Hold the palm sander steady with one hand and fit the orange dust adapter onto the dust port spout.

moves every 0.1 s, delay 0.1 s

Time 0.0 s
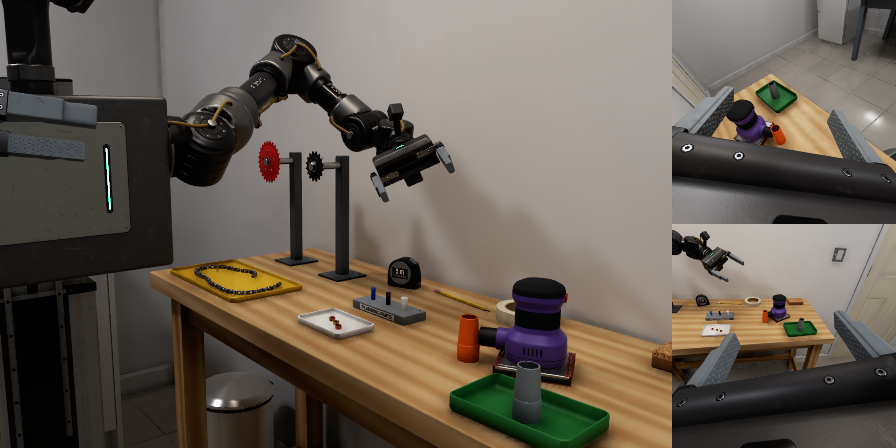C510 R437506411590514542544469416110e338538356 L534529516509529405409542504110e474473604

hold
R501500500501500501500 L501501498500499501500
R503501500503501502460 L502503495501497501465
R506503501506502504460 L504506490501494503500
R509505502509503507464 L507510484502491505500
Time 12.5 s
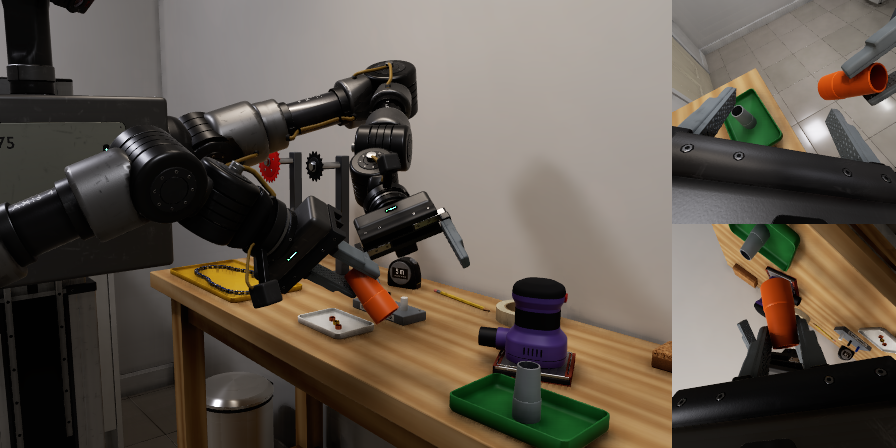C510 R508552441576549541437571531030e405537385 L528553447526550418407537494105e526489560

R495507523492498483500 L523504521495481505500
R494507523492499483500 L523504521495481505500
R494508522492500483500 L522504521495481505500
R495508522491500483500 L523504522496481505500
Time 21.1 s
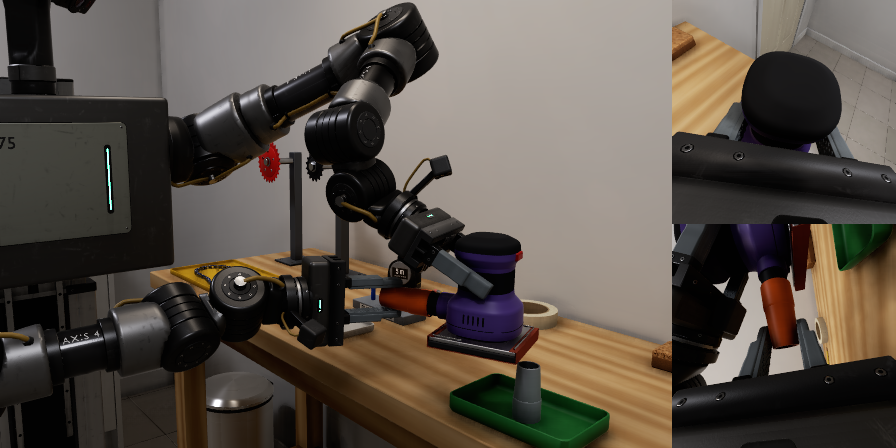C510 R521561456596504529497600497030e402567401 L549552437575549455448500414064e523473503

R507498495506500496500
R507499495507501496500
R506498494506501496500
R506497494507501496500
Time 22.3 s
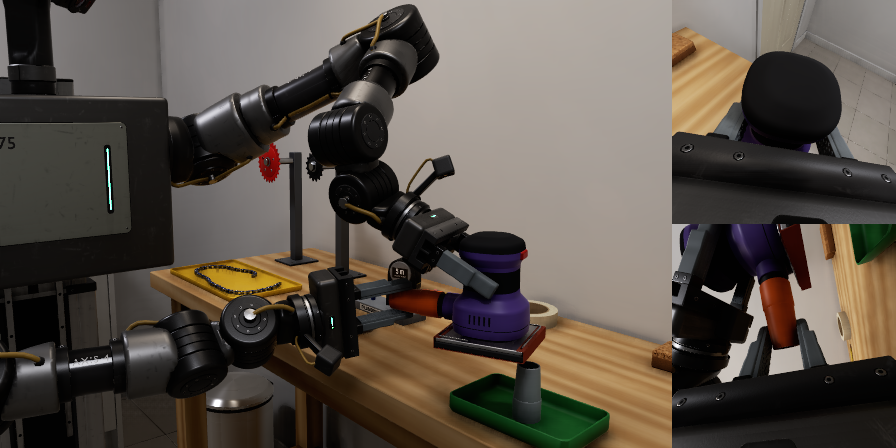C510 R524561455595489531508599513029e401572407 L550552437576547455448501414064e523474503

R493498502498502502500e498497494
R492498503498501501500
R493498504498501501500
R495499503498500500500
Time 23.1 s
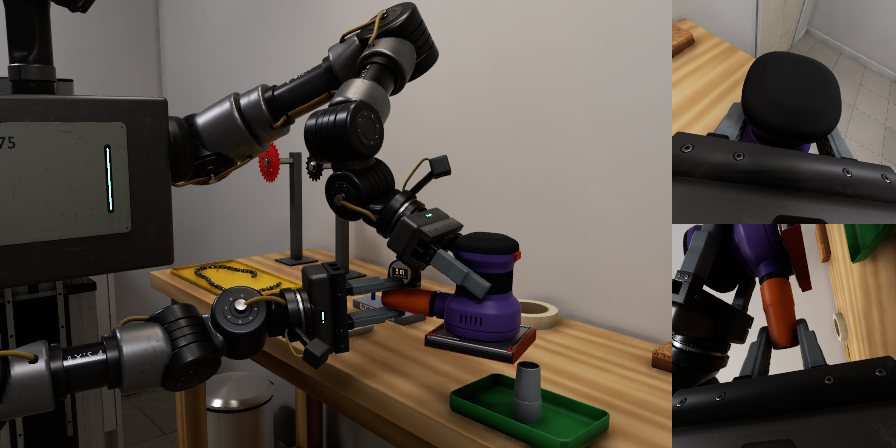C510 R522561456596492528505599511029e400572405 L548552438574549455449499414064e523473504

R501499499498499500526
hold
R500499500
hold
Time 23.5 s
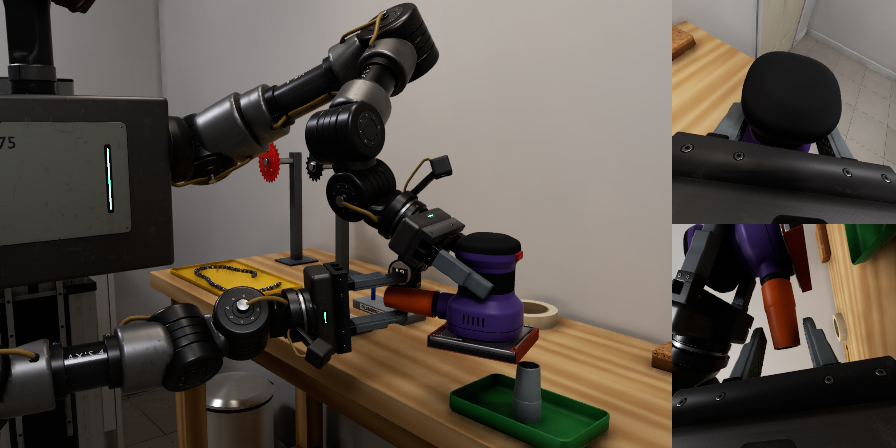C510 R522561456595492529505599510051e400571405 L549552437575549455448500414064e523474503

R498499500
R494499500
R489500500
R481500498
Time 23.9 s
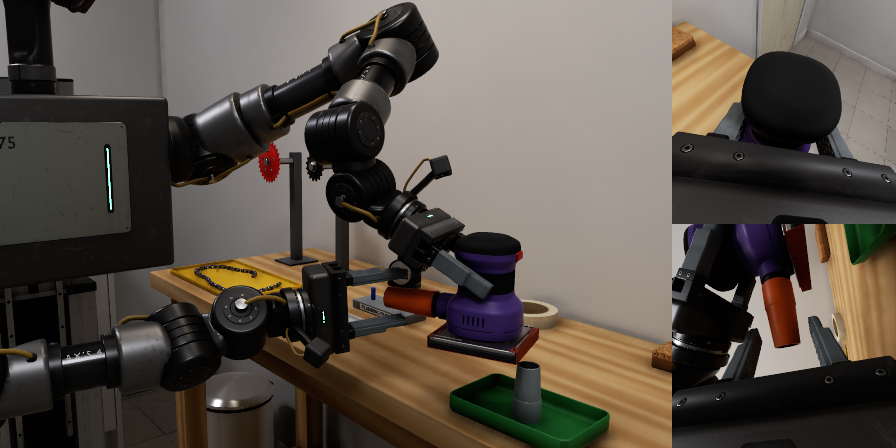C510 R521561456595493529505599509055e400571404 L549552437575549455448500414064e523473503

R472500497 L498496501
R462498496 L501496505
R456497496 L505496511500499500500
R454495496 L513496521500498500500
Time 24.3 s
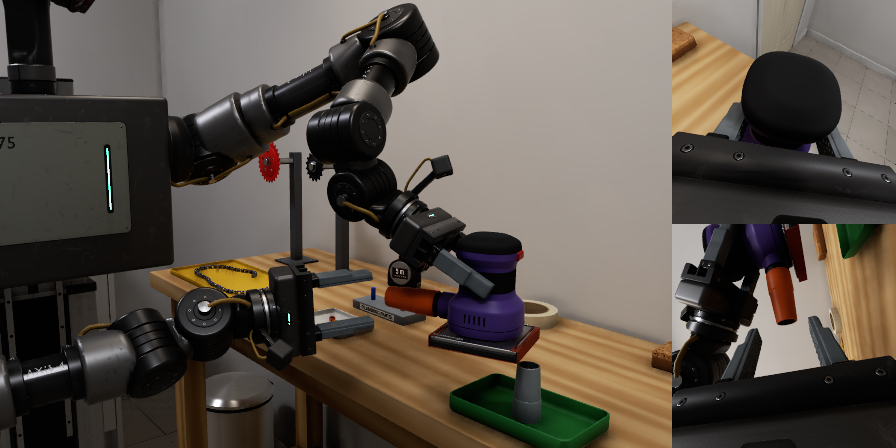C510 R509561454595493529505599509055e392575399 L550552438575549455449500414064e524474504

R454495497 L520496531500497499500
R459495498 L527496539500497499500
R466495498e476505488 L530495543499496500500
R476496499e484502491 L531495545499496500500
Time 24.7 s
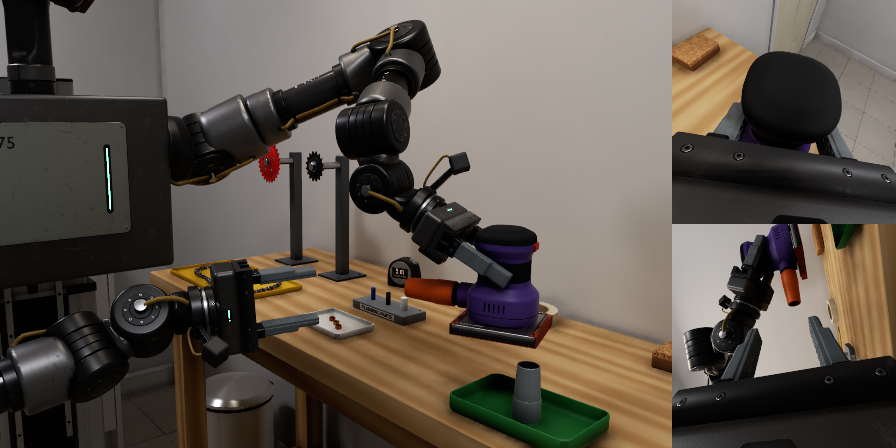C510 R491559452595493529505599509055e379580392 L559552451577549459452501412064e528477521

R484497500e490501494 L531496545500496499500
R492498500 L529497542500496499500
L526500539499497500500
L521508531499497500500
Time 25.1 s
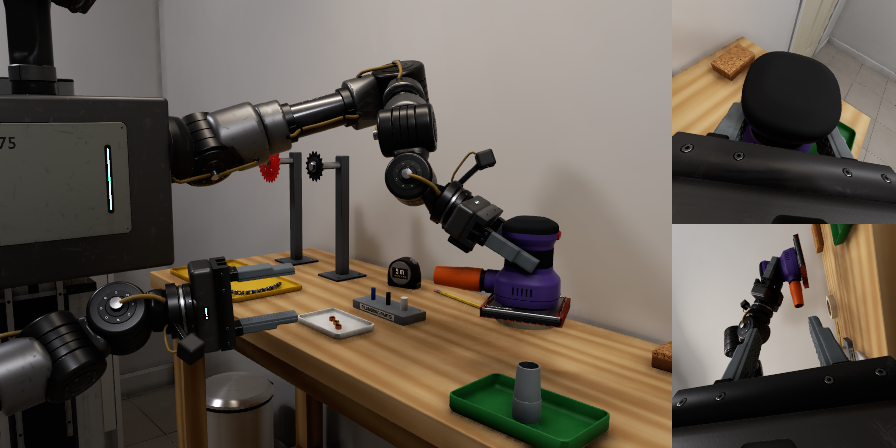C510 R486559452595493529505599509055e374580389 L573552470579549463457500410064e529489550

L514518523
L507528512500499499500
L501535504
R498499499 L498536501
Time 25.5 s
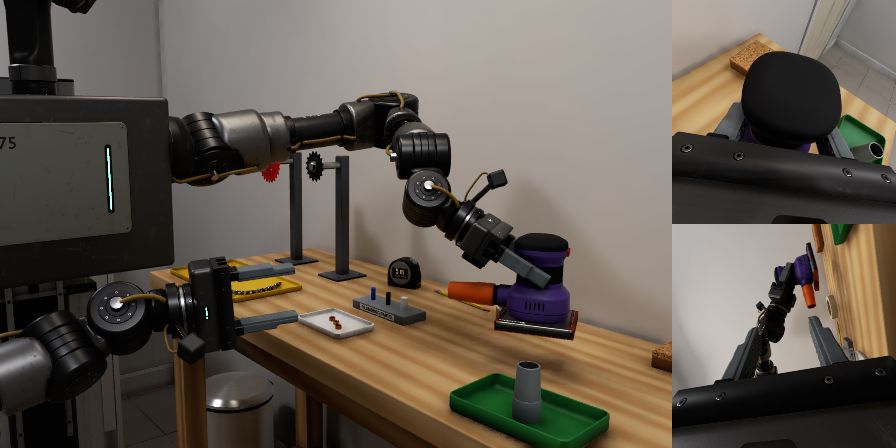C510 R486558452595493529505599509055e374580389 L579562478580549465460500408064e527502564

L497532500e505503491
L496524500e506497487
L496514499e504493488
L496507499
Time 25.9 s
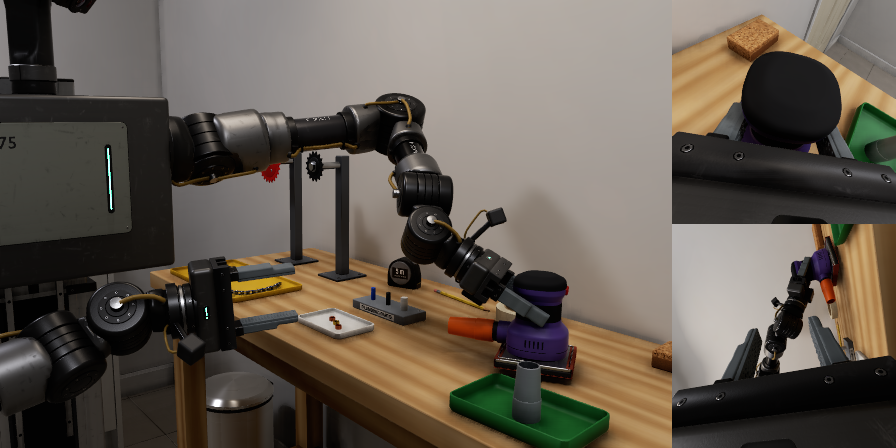C510 R486559452595493529505599509055e374580389 L579576478580549465460500408064e529504560

L497502499
hold
hold
hold
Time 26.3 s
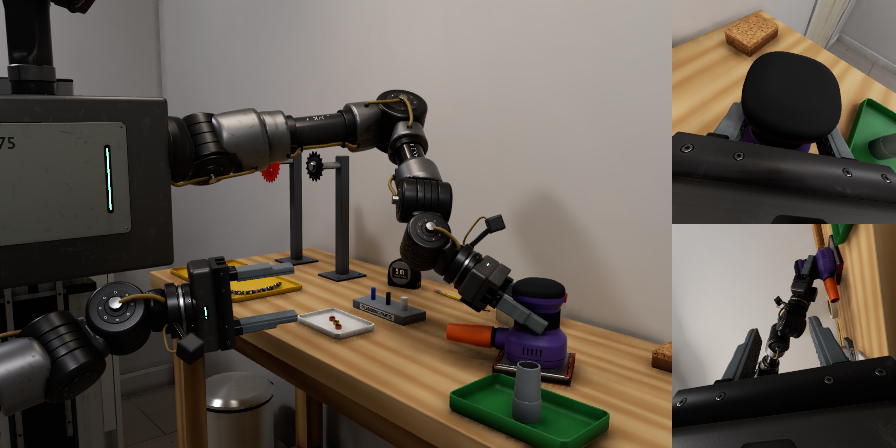C510 R486558452595493529505599509055e374580389 L579577478580549465459500409064e529504559

hold
L499500500500500500535
hold
hold
hold
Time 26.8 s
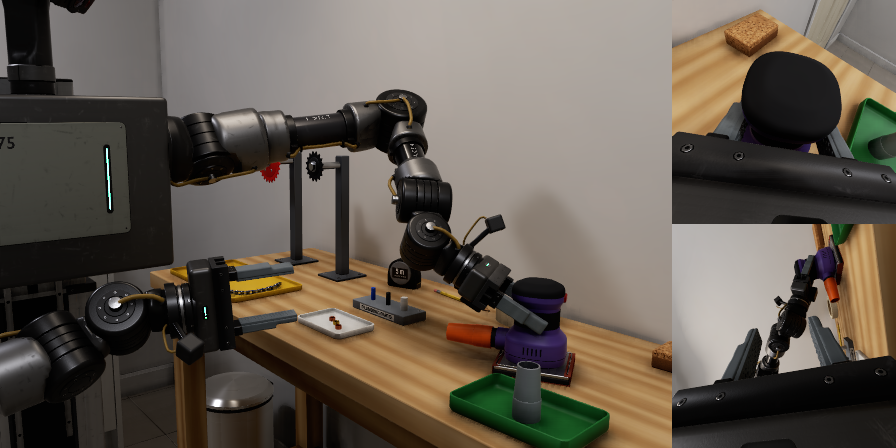C510 R485558452595492529505599509055e374580389 L579577478580549465459500409067e529504559

hold
hold
L499500501
L496498502
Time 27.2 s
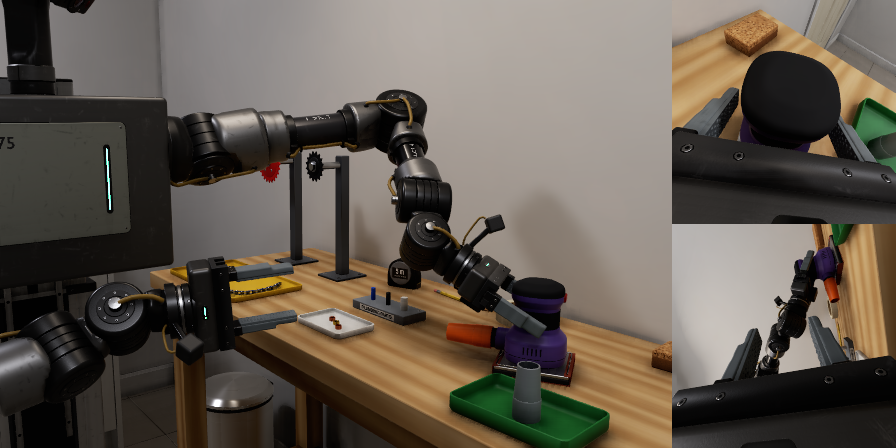C510 R485558452595493529505599509055e374580389 L579577478580549465459500409099e529504559

L492494503
L486487505
L482481508
L478473510
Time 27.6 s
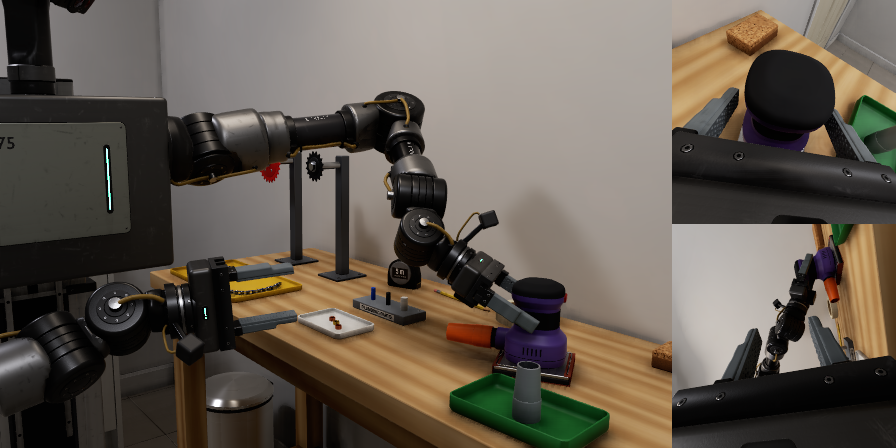C510 R485558452595493529505599509055e374580389 L575575479580549465459500409099e528504562

L477467510
L478461509
L480459509
L484463508e497465491
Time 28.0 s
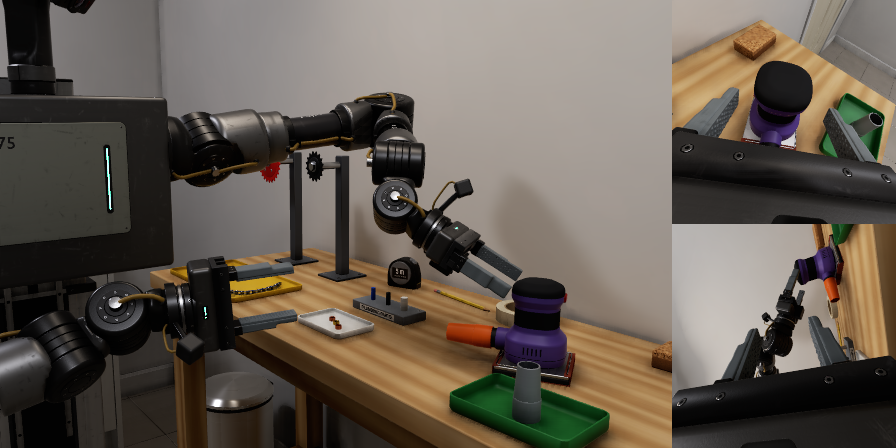C510 R485558452595492529505599509055e374580389 L566562483580548464459500409099e525501568

L488469508e496467491
L492478506
L495487504
L498494501
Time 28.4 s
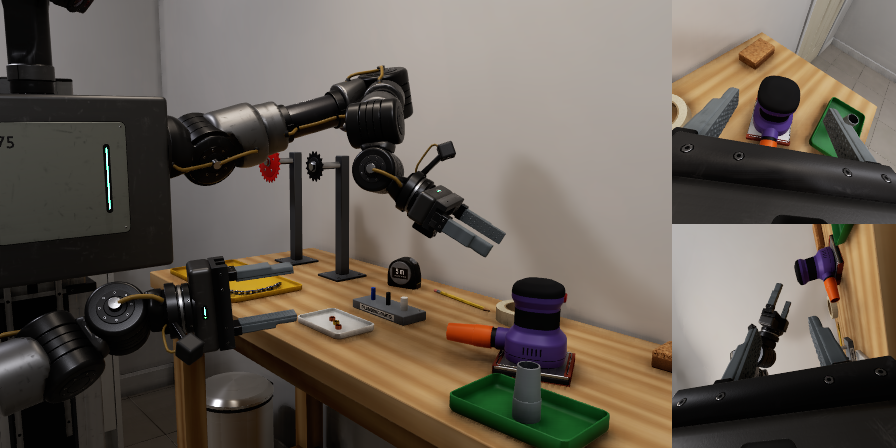C510 R485558452595492529505599509055e374580389 L560549486580548464459500409099e523490566

L499498500
hold
hold
hold
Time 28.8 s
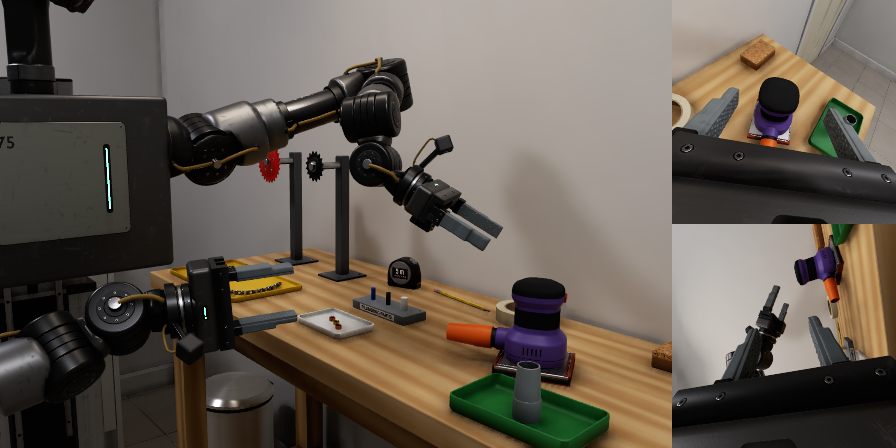C510 R485558452595492529505599509055e374580389 L559547486580549465459500409099e523487565

hold
L500500500
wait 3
L500500499
hold
L500500500
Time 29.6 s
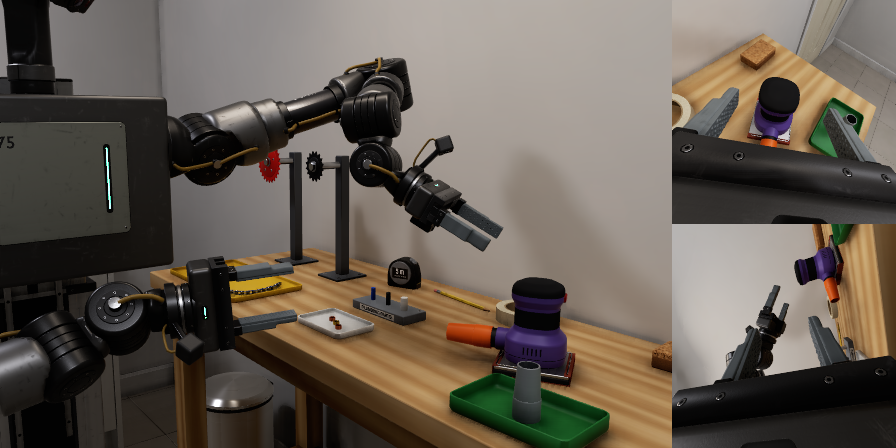C510 R485558452595492529505599509055e374580389 L560547486580549465459500409099e523487564

hold
hold
hold
hold
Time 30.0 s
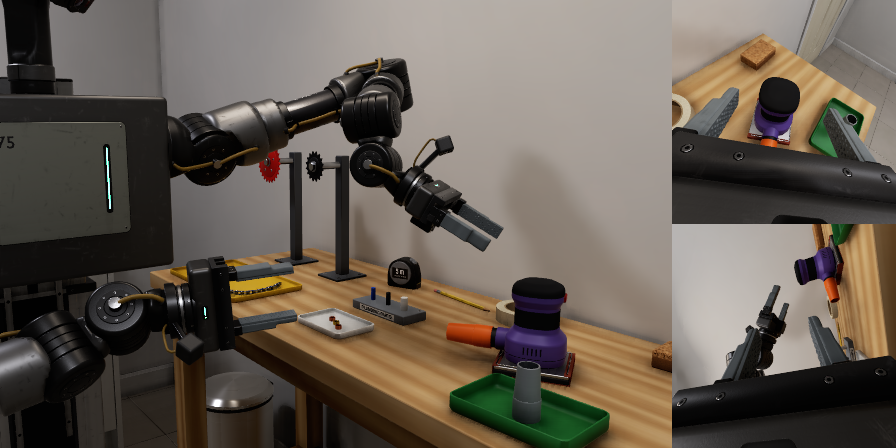C510 R485558452595493529505599509055e374580389 L560547486580549465459500409099e523487565

hold
hold
hold
hold
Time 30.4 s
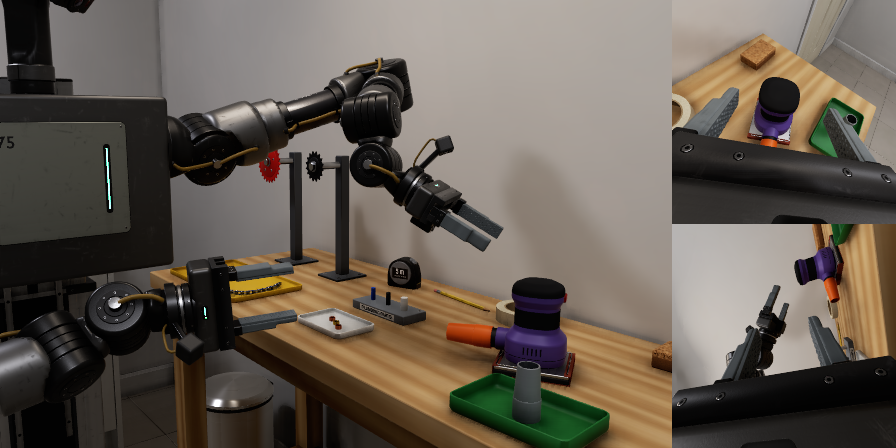C510 R485558452595492529505599509055e374580389 L560547486580549465459500409099e523487565

done
